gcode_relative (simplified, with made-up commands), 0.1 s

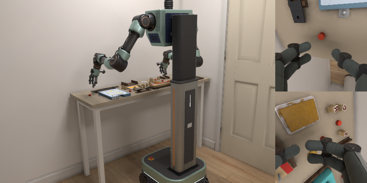R 441 -271 108, 57 -16 -81, 78 -22 59, 12, tips 0 -43 132, 12 -14 124, -12 -14 124. L 480 445 105, 34 17 -92, -94 14 -32, 35, tips 0 27 146, 12 -25 146, -12 -25 146. Base. Camera -1306 1273 539, 79 -56 -26, -59 -81 -3

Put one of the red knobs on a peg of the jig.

T1 G91 G1 X0.0 Y0.0 Z0.0 A0.0 B0.0 C0.0 S11.5
T2 G91 G1 X2.4 Y0.8 Z-3.3 A-0.7 B1.0 C0.0 S35.1
